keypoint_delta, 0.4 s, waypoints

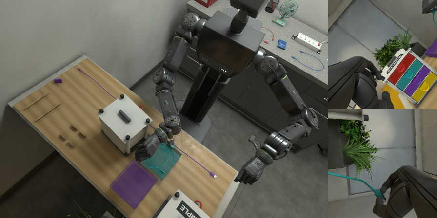R -9 787 240, -84 50 -22, -10 -54 -84, 2, tips 15 28 91, 16 47 92, 5 38 53, -9 36 47, -18 35 43. L 391 752 153, -30 86 -41, 71 49 50, 15, tips 14 -19 90, 14 -59 92, 6 -36 62, -8 -34 55, -18 -32 50. Base. Camera 1010, 12 85 51, 99 -14 0

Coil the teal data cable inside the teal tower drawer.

R551615529499495489503503495t502521486i505480483m500500500r500499501l500500500 L500500500503502503497498498t500500500i500499500m500500500r500500500l500500500 B500500500
